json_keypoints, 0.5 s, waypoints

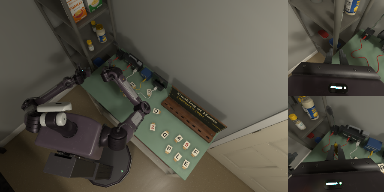R 628 -22 250, 77 8 -63, 10 -99 0, 10. L 622 215 159, 80 14 -59, 17 -99 0, 21. Base. Camera -73 -376 1389, 41 6 -91, 20 -98 2
{"right": {"points": [535.6, -31.6, 325.6, 626.6, -7.2, 249.8, 629.6, -37.2, 249.7]}, "left": {"points": [526.5, 198.2, 229.1, 625.7, 194.9, 158.7, 618.8, 234.9, 158.7]}, "base": [0.0, 0.0, 0.000]}

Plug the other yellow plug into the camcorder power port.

{"right": {"points": [591.4, -49.5, 253.9, 683.6, -65.6, 178.2, 677.9, -85.2, 178.2]}, "left": {"points": [526.3, 198.3, 229.0, 625.6, 195.0, 158.7, 618.6, 235.0, 158.7]}, "base": [0.0, 0.1, 0.000]}
